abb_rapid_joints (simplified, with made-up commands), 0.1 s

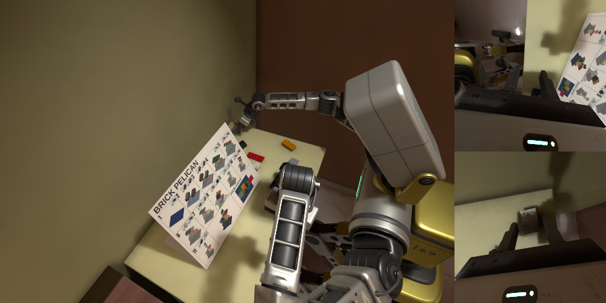R joints 81 40 -83 62 -106 59 19, 665 -303 29, 50 5 -87, 10 -100 0, 51. L joints 129 59 -86 132 -49 104 -18, 251 199 241, 0 0 -100, 99 -11 0, 39. Torso joints 247. Base. Camera 205 496 851, 38 -56 -73, -87 -49 -8
T_ROB_R: MoveAbsJ [80.6,40.3,-82.7,62.0,-105.8,59.0,18.5], v10, fine, tool0;
T_ROB_R: g_MoveTo 51.0;
T_ROB_L: MoveAbsJ [129.4,59.2,-85.7,131.6,-48.6,103.5,-17.9], v10, fine, tool0;
T_ROB_L: g_MoveTo 39.2;
Set_torso [246.6];
Set_base [0.0,0.0,0.0];

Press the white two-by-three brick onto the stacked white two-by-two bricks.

T_ROB_R: MoveAbsJ [79.9,40.1,-82.8,61.7,-106.1,58.3,18.5], v80, fine, tool0;
